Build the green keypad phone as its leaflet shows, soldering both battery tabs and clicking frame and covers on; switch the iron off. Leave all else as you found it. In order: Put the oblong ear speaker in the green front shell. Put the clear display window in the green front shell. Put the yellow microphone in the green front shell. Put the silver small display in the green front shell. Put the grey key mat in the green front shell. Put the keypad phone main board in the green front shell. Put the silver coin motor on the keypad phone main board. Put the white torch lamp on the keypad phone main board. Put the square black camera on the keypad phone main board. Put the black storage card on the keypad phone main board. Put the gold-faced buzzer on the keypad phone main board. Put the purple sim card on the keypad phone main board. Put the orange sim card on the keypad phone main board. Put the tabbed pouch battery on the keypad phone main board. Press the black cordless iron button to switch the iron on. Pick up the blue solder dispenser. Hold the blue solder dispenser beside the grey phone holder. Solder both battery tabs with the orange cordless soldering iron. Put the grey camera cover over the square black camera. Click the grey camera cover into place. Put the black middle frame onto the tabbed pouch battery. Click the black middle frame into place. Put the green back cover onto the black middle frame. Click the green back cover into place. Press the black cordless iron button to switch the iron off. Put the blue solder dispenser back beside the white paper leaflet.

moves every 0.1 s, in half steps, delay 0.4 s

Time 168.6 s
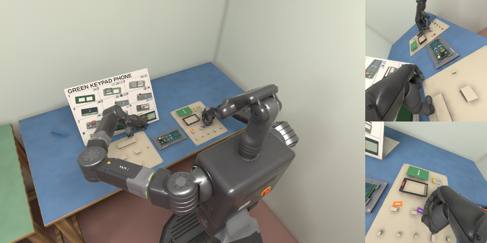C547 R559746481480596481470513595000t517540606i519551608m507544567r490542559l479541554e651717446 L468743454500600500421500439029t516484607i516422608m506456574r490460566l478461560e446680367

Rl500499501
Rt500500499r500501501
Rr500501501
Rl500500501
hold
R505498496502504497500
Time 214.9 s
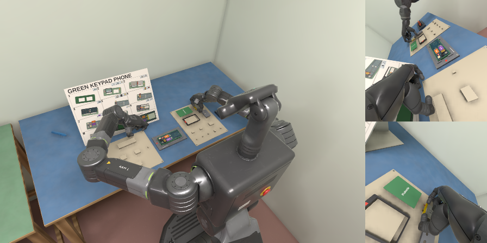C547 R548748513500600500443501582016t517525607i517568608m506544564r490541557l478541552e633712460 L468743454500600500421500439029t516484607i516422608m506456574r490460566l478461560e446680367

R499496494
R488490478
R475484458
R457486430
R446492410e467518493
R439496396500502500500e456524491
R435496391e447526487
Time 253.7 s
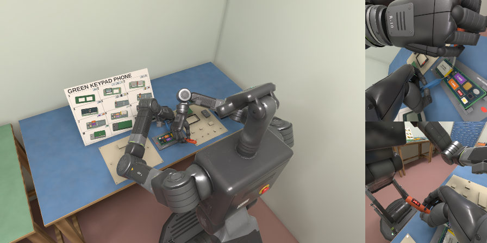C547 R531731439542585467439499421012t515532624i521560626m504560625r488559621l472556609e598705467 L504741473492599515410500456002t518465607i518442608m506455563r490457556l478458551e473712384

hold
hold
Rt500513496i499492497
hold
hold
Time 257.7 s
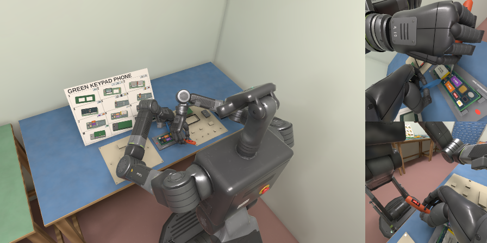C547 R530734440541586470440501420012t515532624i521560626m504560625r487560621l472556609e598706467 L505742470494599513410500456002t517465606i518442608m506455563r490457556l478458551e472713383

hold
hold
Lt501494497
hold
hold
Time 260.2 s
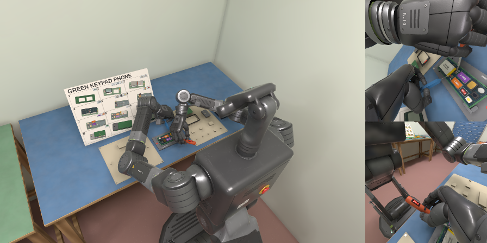C547 R530733440541586470440501420013t515532624i521560626m504560625r487560622l472556609e598706467 L503741476494599513410500456002t517465606i518442608m506455563r490457556l478458551e474710387

R494498506
hold
L501498498
hold
hold
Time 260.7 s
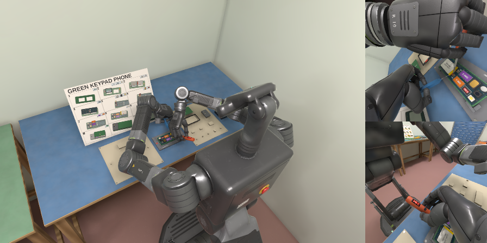C547 R529731443543585469440501420013t515532624i521560626m504560625r487560622l472556609e595704467 L503741476494599513410500456002t517465606i518442608m506455563r490457556l478458551e474710387

hold
hold
hold
hold
R497506501502500501500 L501498488
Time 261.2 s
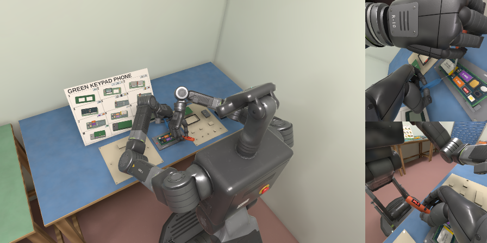C547 R529731443543585469440501420013t515532624i521560626m504560625r487560622l472556609e595704467 L503741476494599513410500456002t517465606i518442608m506455563r490457556l478458551e474710387

R495514504 L500500481500502500500
R496514502 L499502483
L501500491500502500500
hold
hold
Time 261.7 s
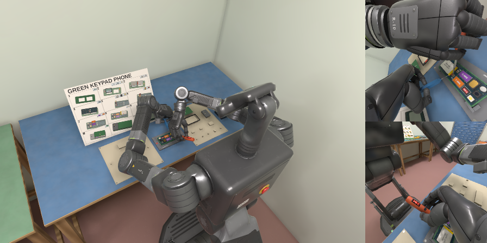C547 R529731443543585469440501420013t515532624i521560626m504560625r487560622l472556609e595704467 L503741476494599514410500456002t517465606i518442608m506455563r490457556l478458551e474710387

hold
L502504501
L505508503t501495498i502507496
L505512503
L506508502
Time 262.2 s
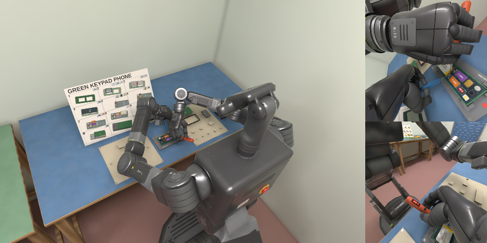C547 R528734443542585470440501420013t515532624i521560626m504560625r487560622l472556609e595704467 L503742474494599513410500457002t517465606i518442608m506455563r490457556l478458551e473711386

hold
L503500499
hold
hold
hold
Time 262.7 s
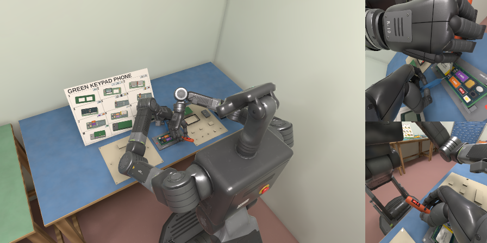C547 R528734443542585470440501420013t515532624i521560626m504560625r487560622l472556609e595704467 L503744475494599513410500457002t518466606i520443608m506455563r490457556l478458551e474711386

L499496497
L498490496
L495482497
L495480504
L498484511
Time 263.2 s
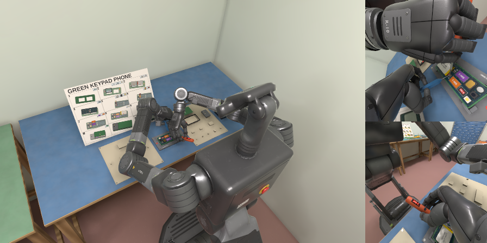C547 R528734443542585470440501420013t515532624i521560626m504560625r487560622l472556609e595704467 L503744475494599513410500457002t518466606i520443608m506455563r490457556l478458551e474711386

R503494495 L501492510
R506488494498500499500
R504484493497500498500
R502484497
hold
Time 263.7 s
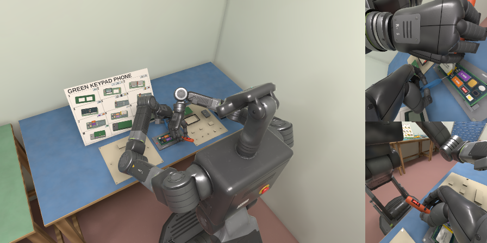C547 R528734443543585470440501420013t515532624i521560626m504560625r487560622l472556609e595704467 L503741476494599513410500457002t518466607i520443608m506455563r490457556l478458551e474710387

hold
hold
hold
hold
hold
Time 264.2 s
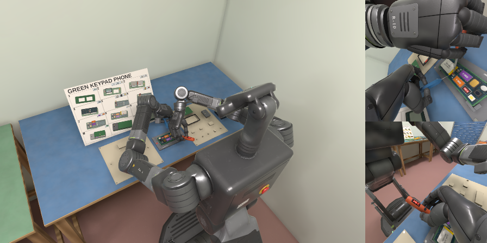C547 R529731443543584468440501420013t515532624i521560626m504560625r487560622l472556609e595704467 L503741476494599513410500457002t518466607i520443608m506455563r490457556l478458551e474709388

hold
hold
R510482507 L481494485497498501500
R519470518500502500500e518472519 L458492472496494499500
R535470535503512502500e551464529 L432494455493488496500
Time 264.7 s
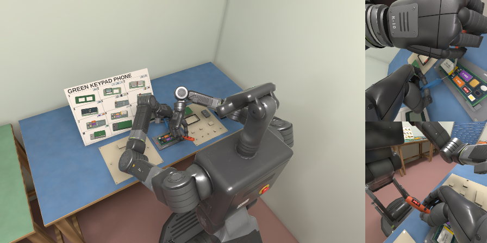C547 R529731443543584468440501420013t515532624i521560626m504560625r487560622l472556609e595704467 L503741476494599513410500457002t518466607i520443608m506455563r490457556l478458551e474709388

R546484547506526506500e581474527 L415498444492484494500
R565498562509542508500 L403502436490482493500
R576504574512554510500 L402504435488482492500
R586506581515562510500 L410504441488484492500
R586506583515566510500 L422506448492486494500
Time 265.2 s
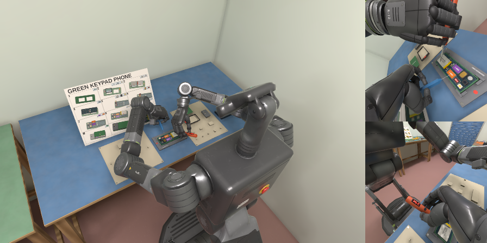C547 R533727447541585467436501423013t515532624i521560626m504560625r487560622l472556609e599700470 L494741471495599510412500452002t518466607i520443608m506455563r490457556l478458551e470709384

R585506582516566508500 L442508461493490496500
R585506582518566505500t500513496i500490496m500497499 L458508470495492497500
R586506581519566503500 L478504483
R586508581521568502500 L491502492
R584508579522566500500t500515495
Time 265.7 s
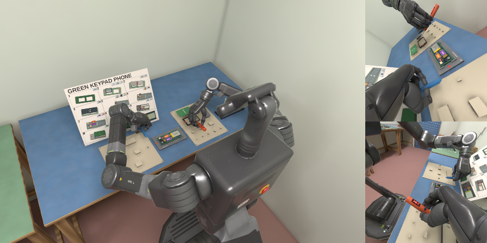C547 R548728463520591463411501455013t515532624i521560626m504560625r487560622l472556609e631698470 L474742458499600502419500442002t518466607i520443608m506455563r490457556l478458551e461710371

R581506580521566497500t501516495m500496499 Lt501494497i500506496
R580506579520566494500t501517494i499490496
R580506579519566493500m500496498
R578506578518566490500
R576506577517564489500
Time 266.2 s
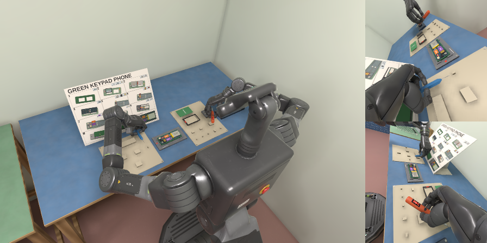C547 R570731485498597475401501515013t515532624i521559625m504560625r487560622l472556609e661688460 L469743454500600500421500439002t518466607i520443608m506455563r490457556l478458551e459710368

R571510571515560488500t501518494i500487496m501495498r500498499
R562514562512554489500t501519493i500487495
R546520547509542489500t501520493m500494498
R530524531506528492500t501519493
R514520514503514495500
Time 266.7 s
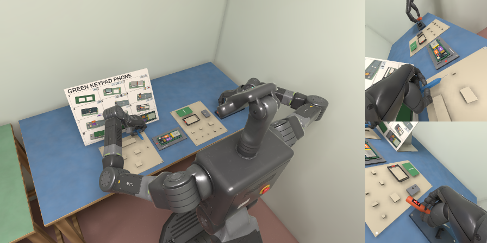C547 R589733505495600491423502564012t515533624i521560625m504560625r487560622l472556609e674675452 L469743454500600500421500439002t518466606i518443607m506455563r490457556l478458551e459710368

hold
hold
Rt501518494i499488496m501495498r500499500
hold
hold
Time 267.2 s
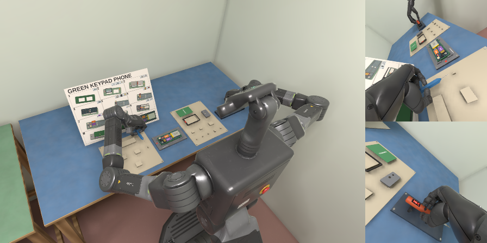C547 R598738515500600497443502582012t515532624i522559625m504560625r487560622l472556609e675674451 L469743454500600500421500439002t518466606i518443607m506455563r490457556l478458551e459710368

hold
R498496496t501517494i499489496r501498499
hold
Rt501516495m500496498
Rr500499500
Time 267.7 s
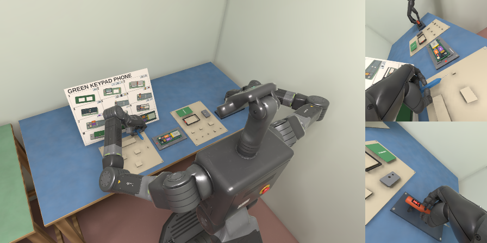C547 R598738515500600498443502582012t515532624i521559625m504560625r487560622l472556609e675675451 L468743454500600500421500439002t518466606i518443607m506455563r490457556l478458551e459710368

hold
Rt501517494
R499496497500502500500
hold
Rt502519494i499488496m500495498r500497499
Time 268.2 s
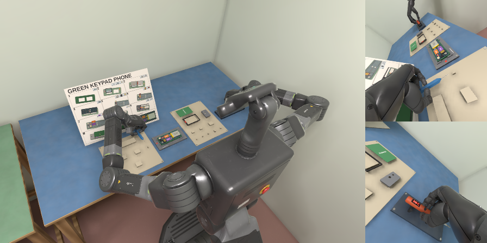C547 R598738514500600498443502582012t515532624i521559625m504560625r488560622l472556609e675675451 L468743454500600500421500439002t518466606i518443607m506455563r490457556l478458551e459710368

hold
hold
R499506497501502498500t501518494
R501516496
R501520496499502497500t501516495i500488496r500499500
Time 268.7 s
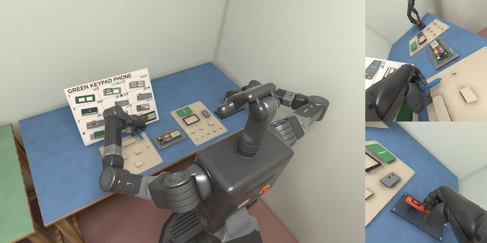C547 R598738514500600498443502582012t515532624i521560626m504560625r487560622l472556609e675675451 L469743454500600500421500439002t518466606i518443607m506455563r490457556l478458551e459710368

R499514497t501515495i500489496
R499506497m500496498
Rt501515495i499490496r500498499
hold
hold
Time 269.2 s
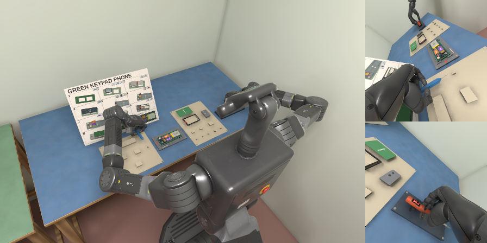C547 R598741514501600498444503583012t515532624i521560626m504560625r487560622l472556609e674676451 L469743454500600500421500439002t518466606i518443607m506455563r490457556l478458551e459710368

Rt500508498i500495499m500498500r500499500
Rt500499500i501500500m500500501r500501500
Ri500501500m500501500l500501500
Rt500499500i500501500m500502499r500502500l500502500
Rt500499500i500502500m500503499r500503500l500503500
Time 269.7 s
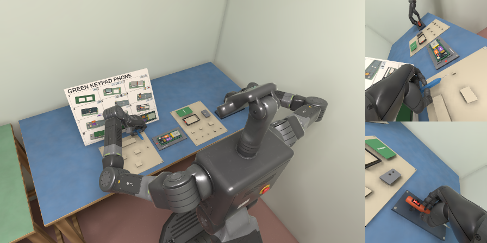C547 R598742514501600497444503583012t515532624i521560625m504560625r487559622l472556609e674676451 L469743454500600500421500439002t518466606i518443607m506455563r490457556l478458551e459710368

Rt500498500i500503500m500503500r500503500l500504500
Rt500492500i500509500m500508501r500510500l500510500
Rt500491500i500510500m500509500r500510500l500515500
Rt500494500
Ri499503500l501507500
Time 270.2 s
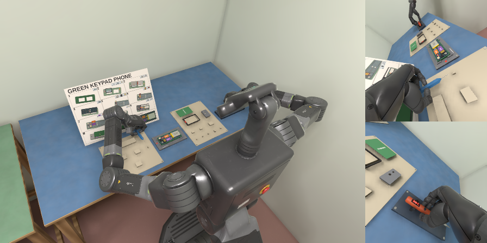C547 R598742514501600497444503583017t515530624i522562626m504562625r487562622l472558609e674676451 L468743454500600500421500439002t518466606i518443607m506455563r490457556l478458551e459710368

hold
R499498497
hold
hold
R499490497 Lt499493497i501505497
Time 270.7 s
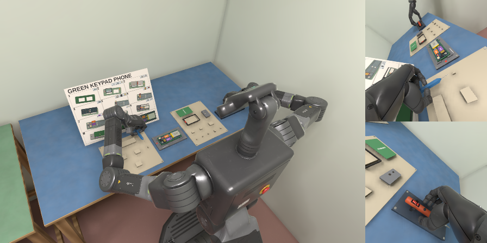C547 R598742514501600497444503583036t515521624i521572626m504572625r487573622l472574609e674676451 L469743454500600500421500439002t518466606i518443607m506455563r490457556l478458551e459710368

R499478497
R499462497
R499452497
R499456497
R498472499
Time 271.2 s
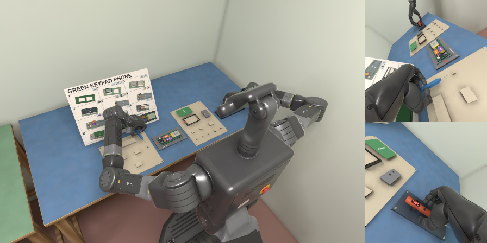C547 R598741514501600497444503583036t515521624i521573626m504572625r487573622l473575609e674676451 L469743454500600500421500439002t518466606i518442608m506455563r490457556l478458551e459710368

hold
hold
hold
hold
Rt500497501i500505501m500496498r501499499
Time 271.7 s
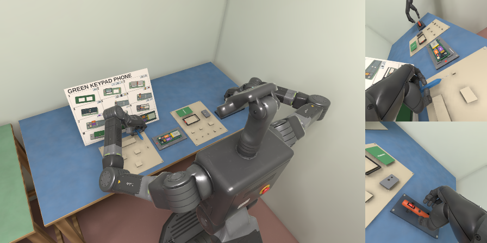C547 R598734514501600497444503583036t515521624i521573626m504572625r487573622l473575609e675673451 L468743454500600500421500439002t518465606i518442608m506455563r490457556l478458551e459710368

Rt500487502i498516502m501483487r501487493l501495499
Rt500476501i496526500m502476471r502471475l504478490
Rt500473498i495525497m502478457r502470456l506464469
Rt500480497i496516496m502489469r502485460l504474459
Rr501496476l501489466
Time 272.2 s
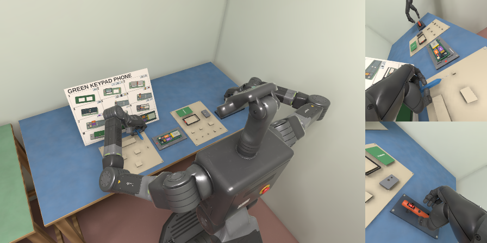C547 R598734514501600497444503583037t515520625i521574626m504571624r487572622l473575609e675673451 L469743454500600500421500439002t518465606i518442608m506455563r490457556l478458551e459710368

Rm500499494l500500485
Rm500500495r500500494l501500494
R498498496t500502501i500498501l501501496
R481502492501500503500t500508502i500492502r500501497
R459506485498502506500t500512501i500489501
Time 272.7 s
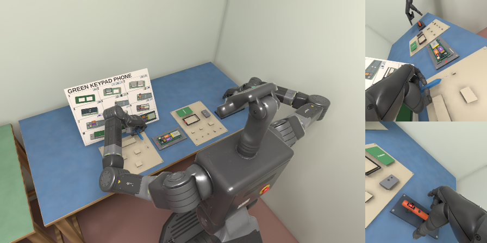C547 R598734514501600497444503583070t515489623i515605624m506543579r490540572l478538567e675673451 L469743454500600500421500439002t518465606i518442608m506455563r490457556l478458551e459710368

R433516478497502508500t500513500i500489500
R415522473496502509500i500493498
R406528469495502511500i500491490
R403530469494502513500t500501497i500493490
R407530470494502513500t500504493
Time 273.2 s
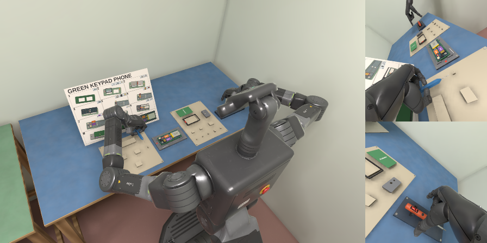C547 R593735513499600497445502583057t514496625i515594626m506543574r490540566l479539560e674675452 L469743454500600500421500439002t518465606i518442608m506455563r490457556l478458551e459710368

R419528473495502511500t500505493i500497493
R439524476497502508500t500503494
R456522483498502506500t500505491
R476514489t500504498i500498500 L499498497
Rt500509499i501493499m500500498r500500497l500500498
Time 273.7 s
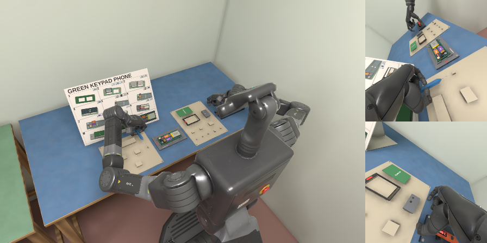C547 R570742506489599492446501584041t515507620i515583615m506543574r490540566l479539560e663691457 L468743454500600500421500439002t518465606i518442608m506455563r490457556l478458551e459710368

Rt500501499i500499500m500501500r500500499l500499500
R499496497500500500500t500503498i500498499m500500499r500500499l500500499
Rt501506498i501495499m500500497r500501498l500500497
Rt500498497i500503500m500500501r500500501l500500501
R500498500
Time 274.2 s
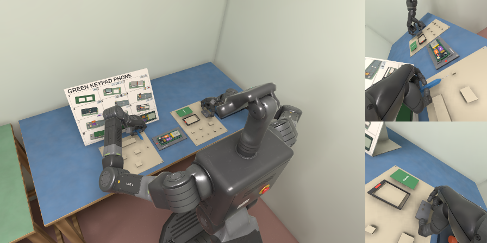C547 R563746504486599491447500585029t515516614i516576610m506543573r490540565l479539559e657698458 L468743454500600500421500439002t518465606i518442608m506455563r490457556l478458551e459710368

Ri499506501l500500502
hold
Rt500499500
hold
R499502497
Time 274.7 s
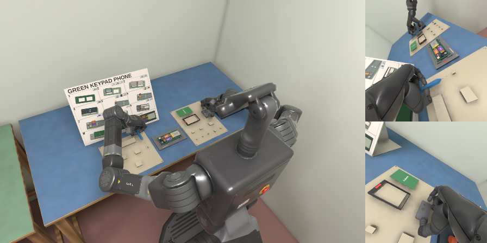C547 R563746504486599491447500585030t515515610i516578610m506544574r490540565l479539559e657698458 L468743454500600500421500439002t518465606i518442608m506455563r490457556l478458551e459710368

R501512498e502498501
R504518498
hold
hold
R499498497
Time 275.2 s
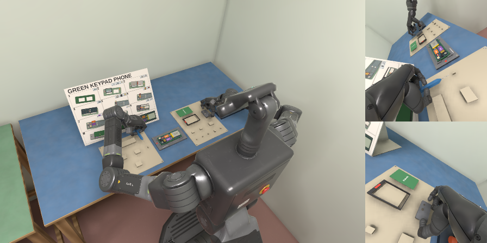C547 R563746504486599491447500585034t515513609i515580611m506544574r490540566l478539560e656698458 L468743454500600500421500439002t518465606i518442608m506455563r490457556l478458551e459710368

hold
Rt501503498i501498497
Rt501505497i501495497
Rt501503498
Rt500501501i500499501
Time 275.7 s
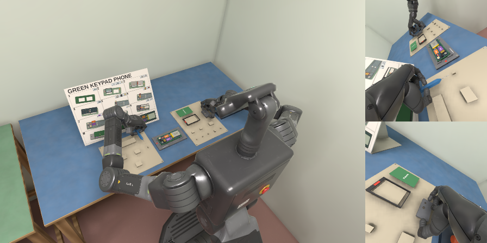C547 R563749504486599491447500585034t515513609i515580611m506544574r490540566l478539560e657698458 L468743454500600500421500439002t518465606i518442608m506455563r490457556l478458551e459710368

Rt499503501i500496501m500500497r500500497l501500497
Rt499503500
Ri500497499m500500497r500500497
Rt500504499m500500497r500500497l500500498
Rm500500497l500500498
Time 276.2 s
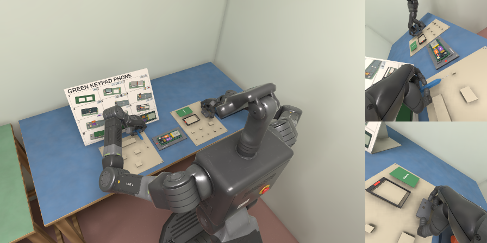C547 R563749504486599491447500585030t516516608i516578609m506544574r490540566l479539559e657698458 L468743454500600500421500439002t518465606i518442608m506455563r490457556l478458551e459710368

Rm500500497r500500497l500501498
R499492497
R499480497m500500497r500501498l500501498
R498472499
R500478500
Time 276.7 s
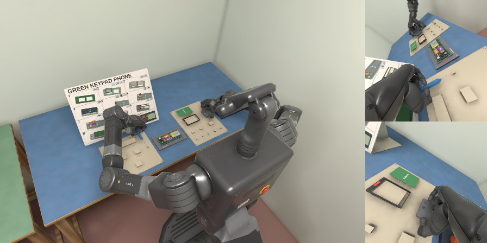C547 R563748504486599491447500585030t516516608i516578609m506544569r490540561l479539555e657698458 L468743454500600500421500439002t518465606i518442608m506455563r490457556l478458551e459710368

Rm500501499r499501499l500501499
hold
hold
R482494483
R464492467
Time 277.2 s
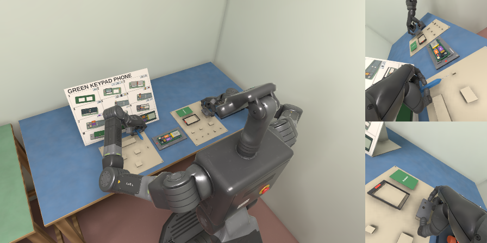C547 R563745504486599491447500585030t516516608i516578609m506544565r490541558l478540553e657697459 L468743454500600500421500439002t518465606i518442608m506455563r490457556l478458551e459710368

R440492446
R429496434
R416498423
R413498421
R411496420
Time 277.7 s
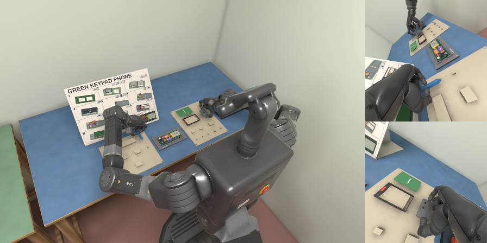C547 R559745500486599491447500585031t516516608i516578609m506545565r490541558l478541552e655698459 L468743454500600500421500439002t518465606i518442608m506455563r490457556l478458551e459710368

R411498420502498501500e414540503
R411498420
R415498422
R413498421
R413498421
